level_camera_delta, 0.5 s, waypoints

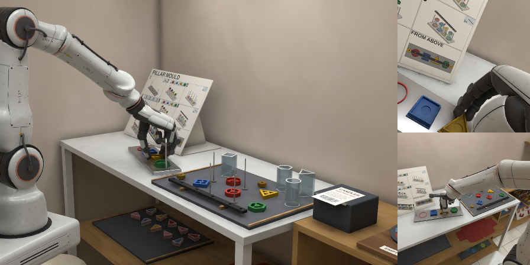R -141 512 1798, -2 99 14, 92 -3 38, 32, tips 21 36 177, 34 87 178, 9 92 177, -14 59 83, -31 58 75. Base. Camera 1350, 0 24 97, 100 0 0

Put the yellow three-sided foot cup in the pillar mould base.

R500501500500500500508t500495500i500504500m500504501r500499501l501500501 B500499500
